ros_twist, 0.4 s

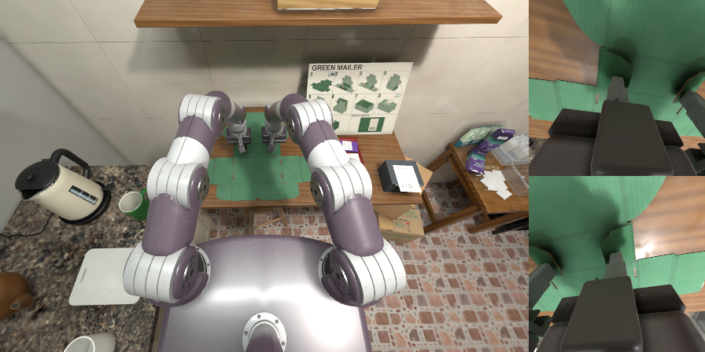R 584 -38 37, 8 0 -100, 2 -100 0, 0. L 582 100 32, 8 0 -100, 3 -100 0, 0. Base. Head 0 60. Camera 13 0 791, 50 0 -87, 0 -100 0

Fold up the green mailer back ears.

right_twist: {linear: {x: -0.108, y: -0.116, z: 0.107}, angular: {x: 0.00, y: 0.12, z: 0.00}}
right_gripper: {position: 0.000}
left_twist: {linear: {x: -0.105, y: 0.108, z: 0.115}, angular: {x: -0.01, y: 0.10, z: 0.00}}
left_gripper: {position: 0.000}
cmd_vel: {linear: {x: 0.000, y: 0.000}, angular: {z: 0.000}}
head: {pan: 0.00, tilt: 0.00}
